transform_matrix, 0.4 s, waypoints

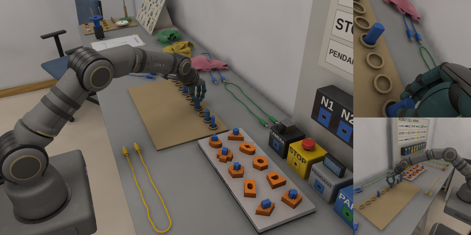R 621 248 52, 0 0 -100, 87 50 0, 10, tips 13 28 104, 21 49 106, 6 51 106. Base. Camera 248 -642 635, 25 79 -56, 93 -35 -7
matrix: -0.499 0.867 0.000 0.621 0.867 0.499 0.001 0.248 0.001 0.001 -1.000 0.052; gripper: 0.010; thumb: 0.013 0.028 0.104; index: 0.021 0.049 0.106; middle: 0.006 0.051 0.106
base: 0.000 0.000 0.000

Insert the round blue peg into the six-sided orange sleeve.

matrix: -0.491 0.871 -0.006 0.621 0.871 0.491 -0.001 0.248 0.002 -0.006 -1.000 0.060; gripper: 0.000; thumb: 0.014 0.038 0.101; index: 0.019 0.043 0.104; middle: 0.005 0.047 0.104
